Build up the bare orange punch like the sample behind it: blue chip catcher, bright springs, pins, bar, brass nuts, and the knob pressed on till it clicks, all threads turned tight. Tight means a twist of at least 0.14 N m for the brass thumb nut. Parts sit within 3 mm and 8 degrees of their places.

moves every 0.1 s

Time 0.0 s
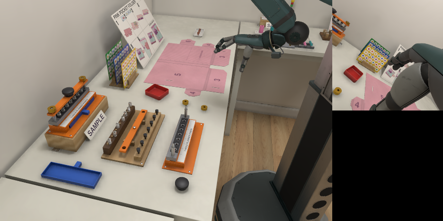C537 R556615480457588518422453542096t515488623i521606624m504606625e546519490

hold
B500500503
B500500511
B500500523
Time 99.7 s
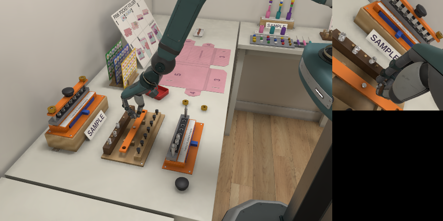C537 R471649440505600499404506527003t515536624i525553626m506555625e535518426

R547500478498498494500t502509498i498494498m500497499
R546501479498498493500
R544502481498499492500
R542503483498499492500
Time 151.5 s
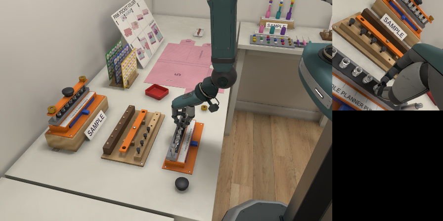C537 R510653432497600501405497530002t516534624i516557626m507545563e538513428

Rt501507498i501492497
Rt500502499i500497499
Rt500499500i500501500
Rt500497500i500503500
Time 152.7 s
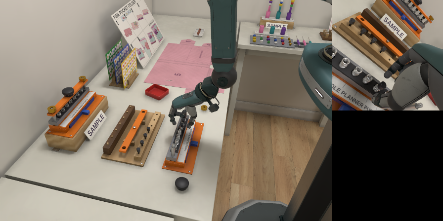C537 R510653432497600501405497530022t515521624i515573625m506543573e538513428

R499498500m500500501
R495492502500500498500i500499500
R488486504499500497500
R472490506499500497500
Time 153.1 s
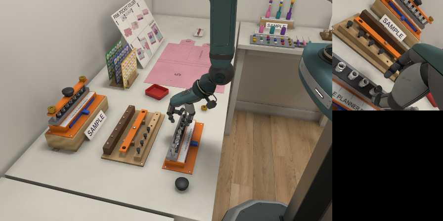C537 R508650433499600500404499529022t515521624i515573626m506543574e540509427

R456497508500499499500
R450505505500497500500
R452508501500497500500
R460508498500497500500
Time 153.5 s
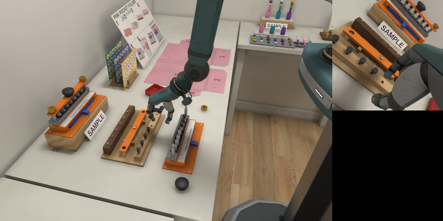C537 R489651435500600500404500527022t515521624i515572626m506543574e538512425

R471506497
R485504497500499501500
R495501499
hold
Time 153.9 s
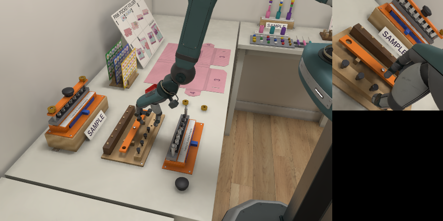C537 R481653434500600500403500525022t515521624i515572626m506543574e535516424

hold
R500506499t500505500i500495500
R499512497500499500500
R499514498i500494500
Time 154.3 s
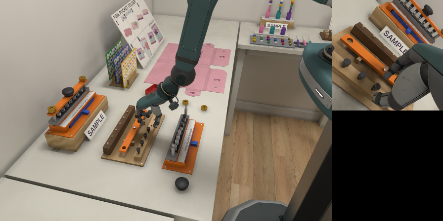C537 R481655433500600500403500524017t515524624i515569626m506543574e535518424

R499513499t500504500i500494500
R500508500t500504500i500494500
Rt500504500i500494500
Rt500504500i501494500
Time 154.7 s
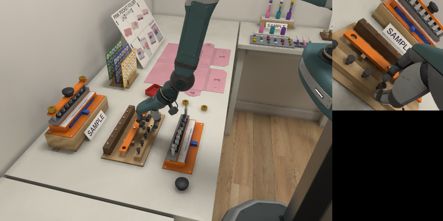C537 R481659433500600500403500524009t515528624i515563626m506543574e533521424

Rt500504500i501494500
Rt500504500i501494500
Rt499504500i500494500
Rt499500500i500498499
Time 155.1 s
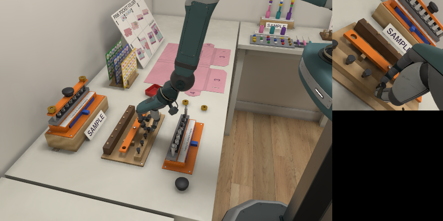C537 R481658433500600500403500524003t515532625i516557626m506543574e533521424

Rt500504499i500494498
Rt501508497i501491496m500500497
Rt502511497i502489496
Rm500500497
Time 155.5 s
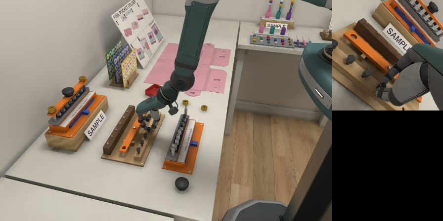C537 R481659433500600500403500524002t515532624i516556625m506543572e533521424

R501499500t501511497m500500497
R500490500i502489496m500500497
R501479500m500500497
R504466499
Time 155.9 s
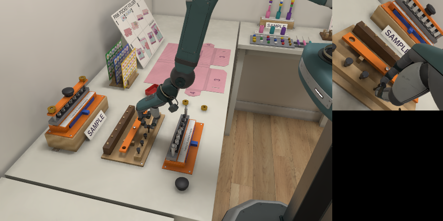C537 R481654433500600500403500524002t515533624i516556625m506543568e535518424

R511460497m500500497
R525467493
R539481490
R544493489m500500497
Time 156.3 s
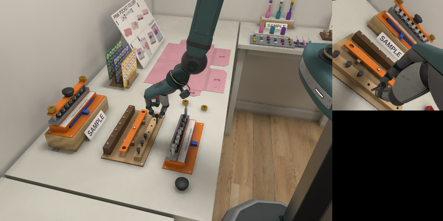C537 R491642431499600500403499524002t515533624i517556625m506543566e542504422

R541500489
R532503491
R522503494t502511497m500501499
R512502497
